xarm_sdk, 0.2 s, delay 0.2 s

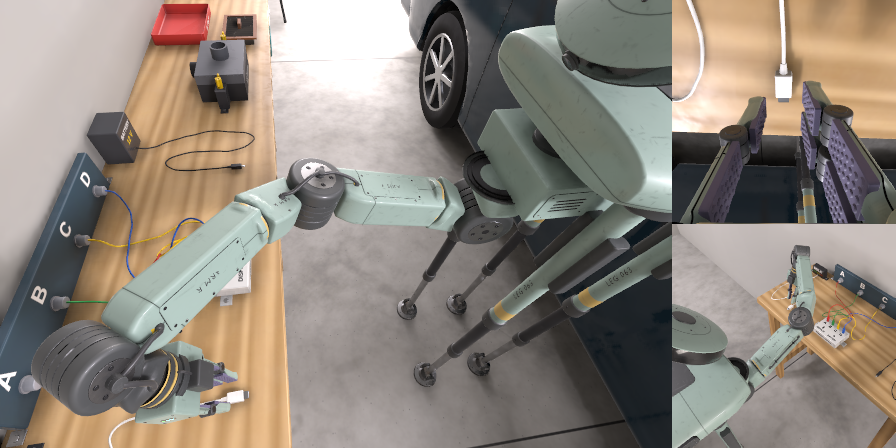R 747 266 948, -26 -1 -96, 4 -100 0, 29. Base. Camera 602 373 1532, -12 -57 -81, -99 14 4
arm.set_servo_cartesian([746.7, 265.8, 947.7, -179.9, 15.2, 2.3])
arm.set_gripper_position(204)
base.move(0.0, 0.0, 0.0)

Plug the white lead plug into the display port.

arm.set_servo_cartesian([749.8, 266.4, 913.0, -179.9, 15.2, 2.3])
